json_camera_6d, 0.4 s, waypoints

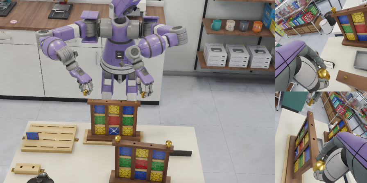R -275 -3 1797, -5 81 58, 87 33 -38, 20, tips 15 30 124, 24 65 125, 6 65 125, -10 43 56. L 31 9 1802, -4 82 58, -72 -43 55, 20, tips 15 -29 124, 24 -65 125, 6 -64 125, -10 -43 56. Base. Camera 1367, 5 -81 -58
{"right": {"position": [-0.275, -0.003, 1.797], "rotation": [0.499, -0.486, 0.718, 0.865, 0.325, -0.382], "gripper": 0.020, "thumb": [0.015, 0.030, 0.124], "index": [0.024, 0.065, 0.125], "middle": [0.006, 0.065, 0.125], "ring": [-0.010, 0.043, 0.056]}, "left": {"position": [0.031, 0.009, 1.802], "rotation": [-0.696, 0.389, -0.604, -0.717, -0.426, 0.552], "gripper": 0.020, "thumb": [0.015, -0.029, 0.124], "index": [0.024, -0.065, 0.125], "middle": [0.006, -0.064, 0.125], "ring": [-0.010, -0.043, 0.056]}, "base": [0.000, 0.000, 0.000]}

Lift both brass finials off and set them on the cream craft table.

{"right": {"position": [-0.305, -0.016, 1.812], "rotation": [0.742, -0.361, 0.565, 0.669, 0.459, -0.585], "gripper": 0.006, "thumb": [0.016, 0.050, 0.117], "index": [0.022, 0.057, 0.123], "middle": [0.006, 0.053, 0.120], "ring": [-0.010, 0.043, 0.056]}, "left": {"position": [0.061, -0.001, 1.819], "rotation": [-0.883, 0.241, -0.403, -0.467, -0.528, 0.709], "gripper": 0.005, "thumb": [0.018, -0.051, 0.117], "index": [0.022, -0.054, 0.122], "middle": [0.005, -0.054, 0.121], "ring": [-0.010, -0.043, 0.056]}, "base": [0.000, 0.000, 0.000]}
